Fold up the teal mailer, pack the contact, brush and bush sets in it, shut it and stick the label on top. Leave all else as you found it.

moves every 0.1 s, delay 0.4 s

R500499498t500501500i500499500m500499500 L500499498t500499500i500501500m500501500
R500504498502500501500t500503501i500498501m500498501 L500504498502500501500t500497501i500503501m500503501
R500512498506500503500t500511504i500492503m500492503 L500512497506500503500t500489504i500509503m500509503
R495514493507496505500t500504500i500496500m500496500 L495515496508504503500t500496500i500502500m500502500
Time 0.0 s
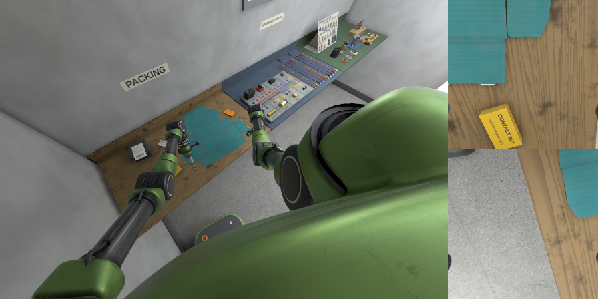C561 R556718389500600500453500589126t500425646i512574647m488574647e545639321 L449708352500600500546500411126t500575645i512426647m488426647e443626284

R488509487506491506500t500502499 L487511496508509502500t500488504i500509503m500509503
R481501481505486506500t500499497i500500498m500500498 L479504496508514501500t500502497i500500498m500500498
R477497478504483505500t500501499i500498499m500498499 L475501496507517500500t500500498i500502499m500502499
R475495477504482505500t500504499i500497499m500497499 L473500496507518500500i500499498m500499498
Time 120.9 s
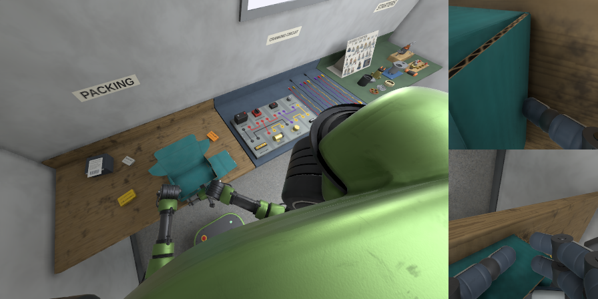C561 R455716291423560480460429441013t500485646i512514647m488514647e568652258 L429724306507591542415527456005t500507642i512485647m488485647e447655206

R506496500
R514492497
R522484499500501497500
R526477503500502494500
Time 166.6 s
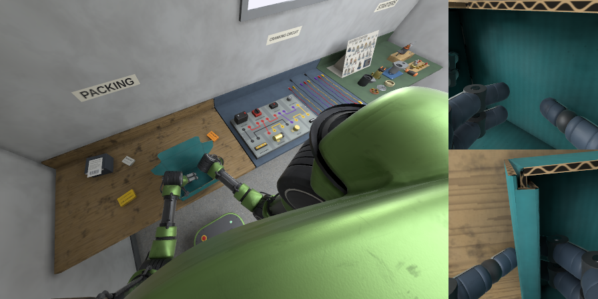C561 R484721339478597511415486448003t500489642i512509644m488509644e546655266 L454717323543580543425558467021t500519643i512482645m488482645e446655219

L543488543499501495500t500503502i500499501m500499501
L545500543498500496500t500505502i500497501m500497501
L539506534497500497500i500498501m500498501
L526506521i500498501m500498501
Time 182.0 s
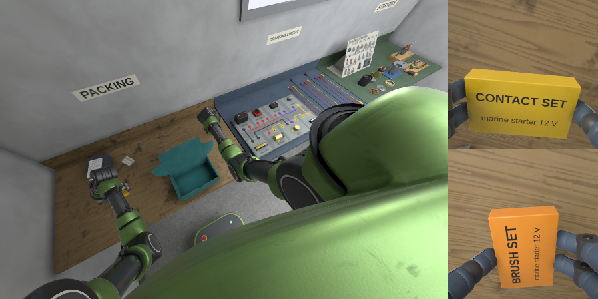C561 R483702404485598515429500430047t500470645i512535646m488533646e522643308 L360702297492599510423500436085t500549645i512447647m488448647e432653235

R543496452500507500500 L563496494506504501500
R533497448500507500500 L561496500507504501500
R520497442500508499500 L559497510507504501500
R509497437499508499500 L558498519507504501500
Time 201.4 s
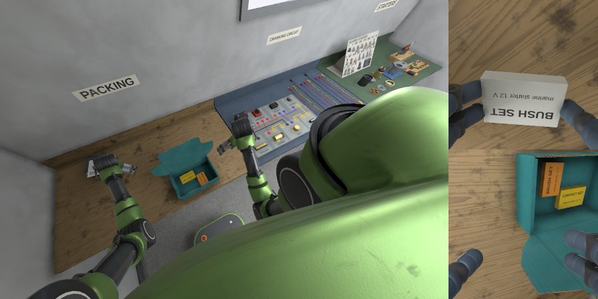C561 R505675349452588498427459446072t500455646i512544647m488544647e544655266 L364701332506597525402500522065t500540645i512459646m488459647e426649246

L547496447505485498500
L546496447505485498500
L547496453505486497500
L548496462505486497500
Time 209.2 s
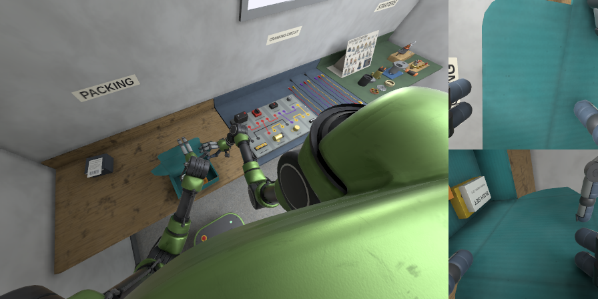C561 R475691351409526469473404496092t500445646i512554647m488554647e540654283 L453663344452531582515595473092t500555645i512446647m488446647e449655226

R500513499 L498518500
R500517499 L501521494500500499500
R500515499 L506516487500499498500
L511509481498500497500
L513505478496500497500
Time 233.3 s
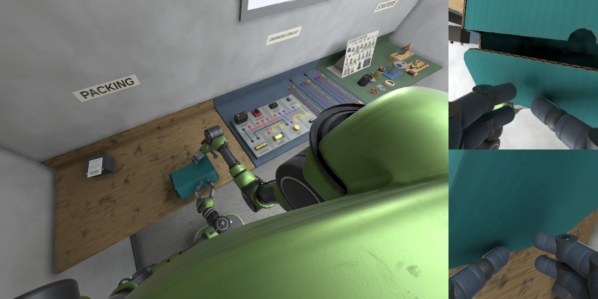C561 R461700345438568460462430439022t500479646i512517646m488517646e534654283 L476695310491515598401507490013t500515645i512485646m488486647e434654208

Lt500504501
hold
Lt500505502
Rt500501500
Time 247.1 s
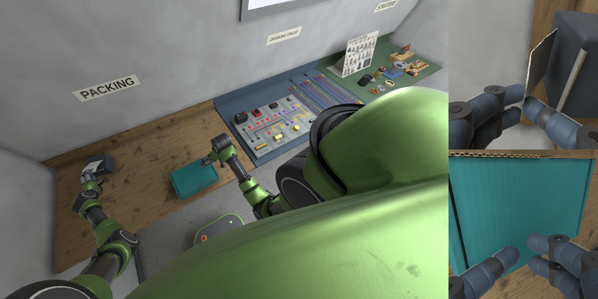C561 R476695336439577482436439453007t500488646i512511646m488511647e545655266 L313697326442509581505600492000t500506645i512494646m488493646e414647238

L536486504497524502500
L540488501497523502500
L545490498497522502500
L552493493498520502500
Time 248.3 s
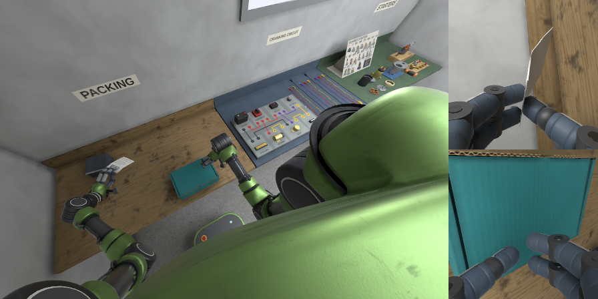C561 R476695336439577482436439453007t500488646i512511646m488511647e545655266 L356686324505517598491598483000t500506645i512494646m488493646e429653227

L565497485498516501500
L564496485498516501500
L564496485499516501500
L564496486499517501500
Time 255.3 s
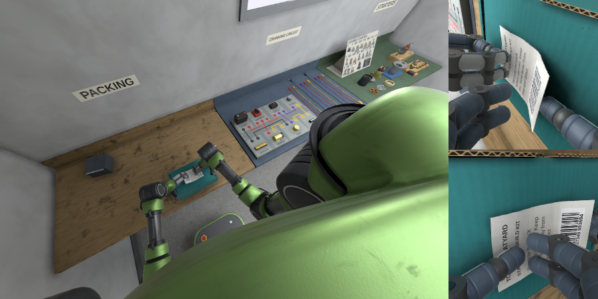C561 R463706330444581482433443454002t500493644i512511646m488511647e542656270 L444701319549557566447579471024t500522647i512482646m488482646e449655204

hold
hold
hold
hold
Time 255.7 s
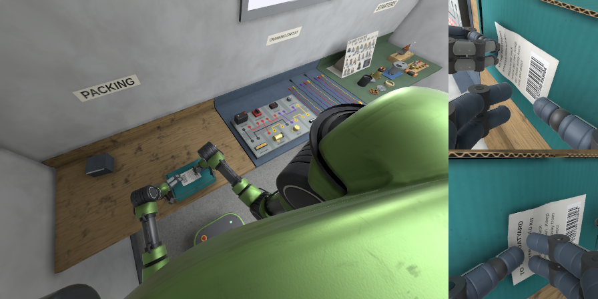C561 R463706331444581483432443453003t500492644i512511646m488511647e542656271 L438701316549557566447579471019t500517645i512482646m488482646e451654204

L501501502
L502501503
hold
hold
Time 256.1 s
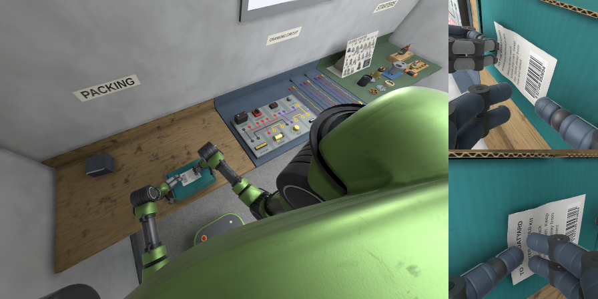C561 R463706331444581483432443453003t500492644i512511646m488511647e542656270 L437701316548557566447579470021t500519645i512482646m488482646e451654204

L501500502
hold
hold
R505500499
R506490500 L502499502499501501500i500499500
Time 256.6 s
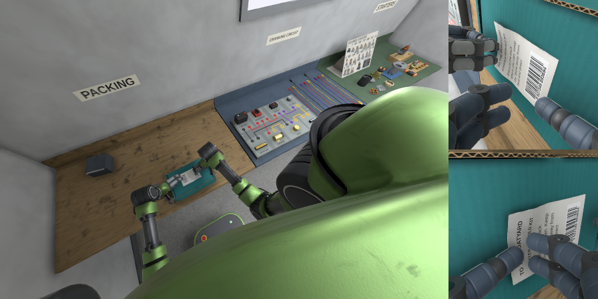C561 R463706331444581483432443453003t500492644i512511646m488511647e542656271 L438701316548557566447579470021t500519645i512482646m488482646e451654204

R516485503500500499500 L506493505495504504500t500497499i500502500m500502500
R527486508501500501500t500474504 L512486508491508508500t500497500m500503500
R536493511502498507500t500484502 L520484513488510511500t500498500i500501500m500501500
R538499511503497513500t500493500 L528488517486511512500t500495499i500503499m500503499
R532505509503497513500t500501499 L537496522486512512500t500496500i500504500m500504500
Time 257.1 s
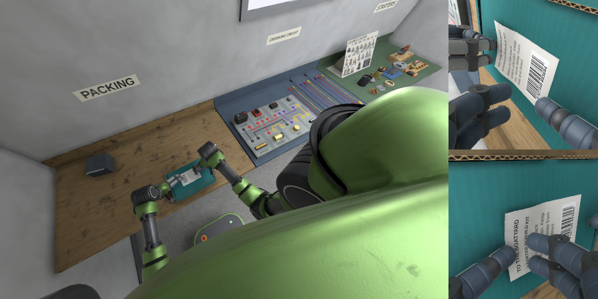C561 R464704331444581483432443454014t500481648i512511646m488511647e543656270 L438701316549558565446579470021t500519645i512482646m488482646e451654204

R524510505502498510500t500505499 L543503525486512511500
R514515502t500507499 L547510527490509508500i500503501m500503501
R508517500t500506499 L546513527494505505500i500500501m500501500
R504515498t500504499 L534512519t500495498i500503499m500503499
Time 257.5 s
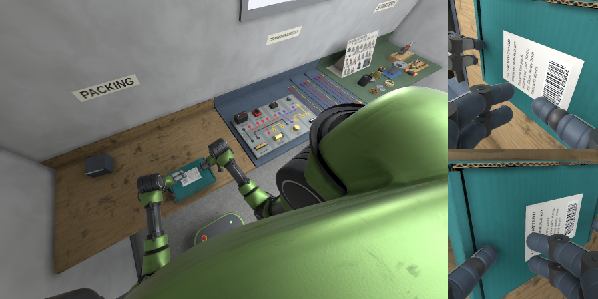C561 R474701333438577483438439451027t500468650i512511646m488511647e546655265 L444697320547571552434568467014t500515645i512484646m488484646e447655211

Rt500501500 L519506510499501501500t500499500i500501500m500501500
L507502502t500496499i500504499m500504499
Lt500494498i500506498m500506498
Rt500493503 Lt500502501i500500501m500500501
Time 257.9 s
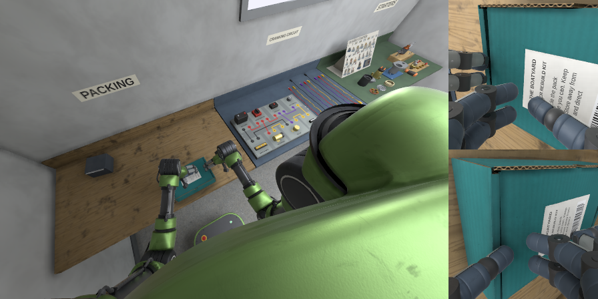C561 R478704335433573484443436449010t500485646i512511646m488511647e548655260 L459700328545581539425557467009t500513645i512487647m488487646e446655225

Li500498501m500498501
Rt500492503
Rt500491503
Rt500491504 L499500498
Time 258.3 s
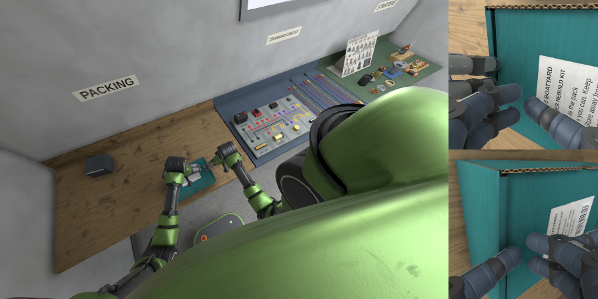C561 R478705335433573484443436449004t500490644i512511646m488511647e548655260 L462701329544581538425557467000t500508643i512491645m488492645e446655228

Rt500490504 L498499497
hold
Rt500489504
Rt500489504 L500500499
Rt500488504
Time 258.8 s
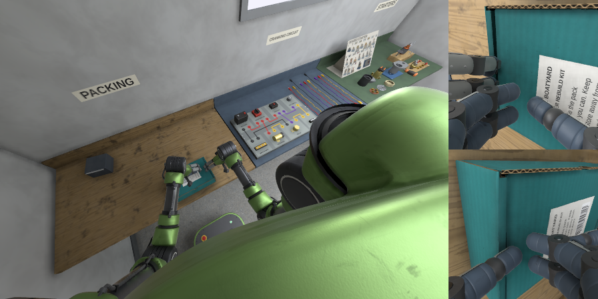C561 R478705335433573484443436449004t500490644i512511646m488511647e548655260 L462701329544581538425557467007t500512645i512488647m488489647e446655228

hold
Rt500487504 L501503500
L502511501
L500517500
Rt500486504 L490515494
L479509487
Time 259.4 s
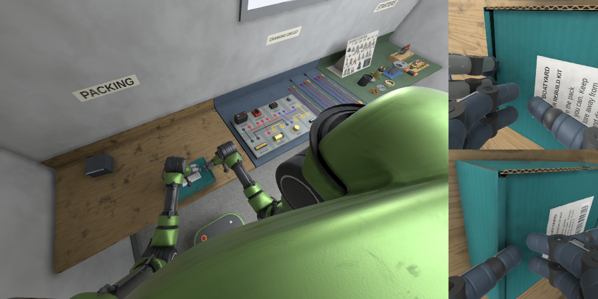C561 R478705335433573484443436449005t500490645i512511646m488511647e548655260 L461701329544581538425557467007t500512645i512488647m488489647e446655228

Rt500485504 L471503482
L468502480t500503501
Rt500485504 L467501480t500505502
Rt500485504 L467501480
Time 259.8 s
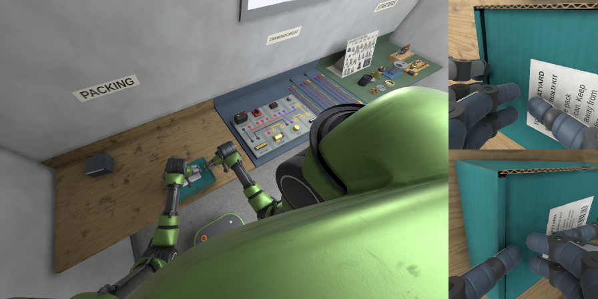C561 R478705335433573484443436449005t500490645i512511646m488511647e548655260 L461705329545581538425557467006t500512645i512488647m488489647e446655228

Rt500485504 L467501480t500506502
R501506498 L470501481t500507502
Rt500484504 L479501486t500507503
Lt500508503
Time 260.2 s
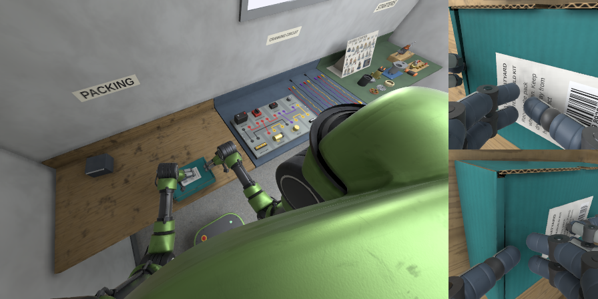C561 R478705335433573484443436449006t500489645i512511646m488511647e548655261 L452706324545581539425557467004t500509644i512488647m488489647e445655223

hold
Lt500508503
Rt500483504 L499502499t500509503
R501505498
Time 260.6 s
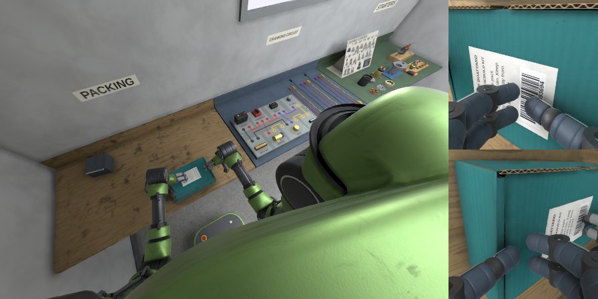C561 R478705335433573484443436449006t500489645i512511646m488511647e548655261 L442706319545581539425557467005t500510644i512488647m488489647e445656218

R502496499 L498493498
R504483500t500481504i500502500m500502500 L496480497t500511503i500499500m500498500
R507474501500500500500t500481504 L492471494t500512503i500498500m500497500
R510471503i500502500m500502500 L489469491502500500500t500502500m500498500
R512474503501500501500t500501499i500504500m500504500 L486474486503500500500t500499498i500496500m500496500
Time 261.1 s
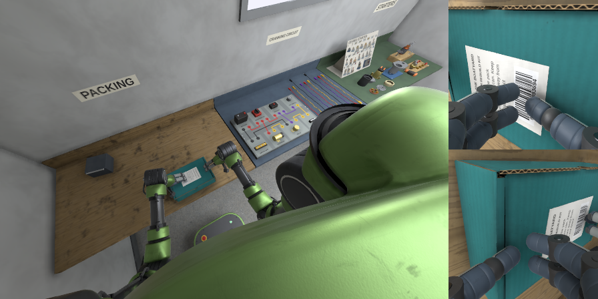C561 R478705335433573484443436449006t500488645i512511646m488511647e548655261 L441706318545581539425557467005t500510645i512488647m488489647e445656218

R513478503502500501500t500510497 L483479482504500500500t500495498i500498500m500498500
R513482503t500509497i500506500m500506500 L480482481504500501500t500501498i500494500m500494500
R513483503502500500500t500507498i500503501m500503500 L479484480504500501500t500499499i500498500m500498500
R513484504t500499499i500506500m500506500 L479485481505501501500t500506500i500493500m500493500
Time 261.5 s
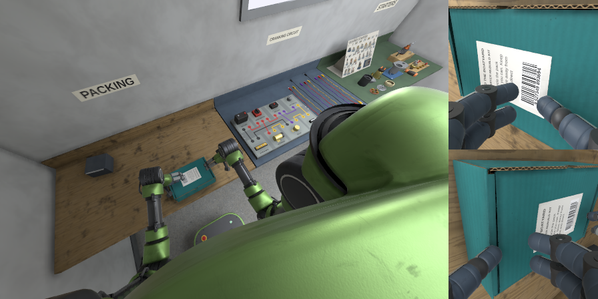C561 R480699335433573484442436449026t500470649i512513646m488513647e548655260 L439698316544581539425557467018t500521648i512487647m488487647e446656217

R514485505502500500500t500501499i500502500m500502500 L480485481505501500500t500501500i500498500m500498500
R514485505t500494500i500507500m500507500 L480485481505501500500t500507500i500492500m500492500
R515484504502500500500t500499500i500501500m500501500 L480484481504500500500t500501500i500498500m500498500
R514484503502500500500t500492500i500508500m500508500 L480485480504500501500t500508500i500492500m500492500
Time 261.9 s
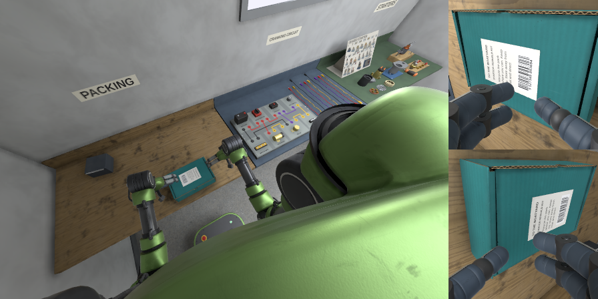C561 R484692337433572485443436448022t500479646i512518647m488518647e548655259 L433692311544579542424558470020t500519645i512483647m488483647e447655212

R514484503t500499500i500501500m500501500 L480485480504500501500t500502500i500499500m500499500
R514485504502500500500t500492500i500508500m500508500 L480485480504500501500t500508500i500492500m500492500
R514485504t500499500i500501500m500501500 L480485480504501500500t500501500i500499500m500499500
R514484504502500500500t500491500i500509500m500509500 L480485480504501500500t500508500i500491500m500491500
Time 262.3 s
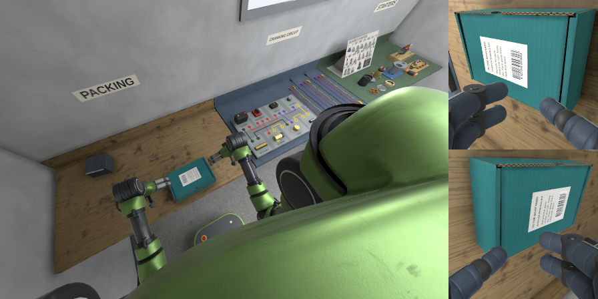C561 R488687338433573486443437447030t500476646i512523647m488523647e548655259 L426687305545577546424560474030t500524645i512477647m488477647e450655208

R514484504 L480484480505501500500
R511488503502500500500 L484488484t500506500m500494500
hold
R503497500 Li500499500
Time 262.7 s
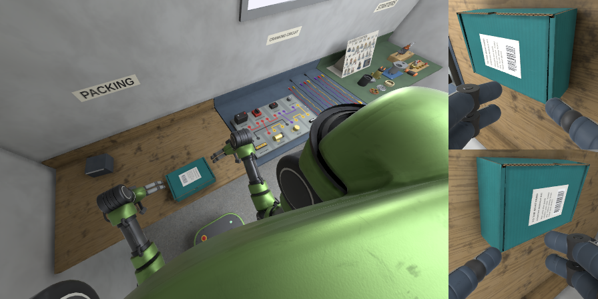C561 R493682340433573488443438446040t500471646i512528647m488528647e547655259 L419682299544575550424561477041t500529646i512472647m488472647e453655206

hold
hold
hold
hold
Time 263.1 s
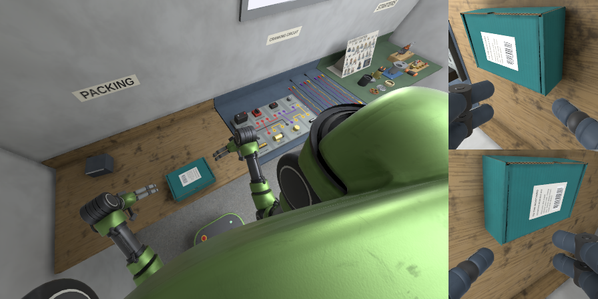C561 R496678341433573489443439445053t500465646i512534647m488534647e546655259 L413678294545573552424562480052t500535646i512466647m488466647e455655207

hold
R501499498 L501499499
hold
hold
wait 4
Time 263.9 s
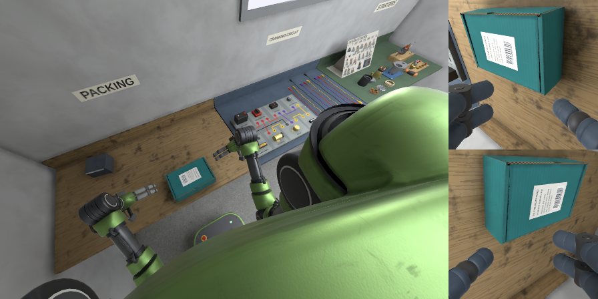C561 R497678341433573489443440445053t500464646i512534647m488534647e546655259 L413678294545573552424562480053t500535646i512466647m488466647e455655207

hold
hold
hold
hold
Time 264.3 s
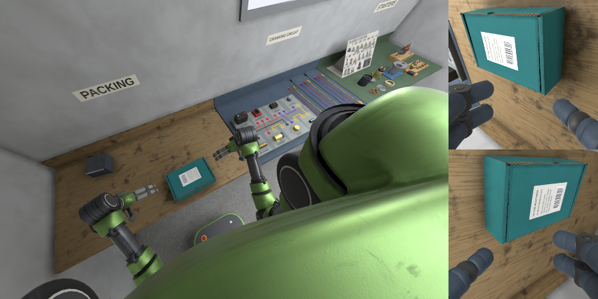C561 R497678341433573489443440445053t500464646i512534647m488534647e546655259 L413678294545573552424562480053t500535646i512466647m488466647e455655207

hold
hold
hold
hold
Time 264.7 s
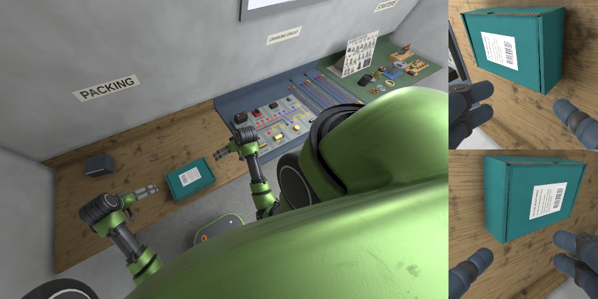C561 R497678341433573489443440445053t500464646i512534647m488534647e546655259 L413678294545573552424562480053t500535646i512466647m488466647e455655207

done
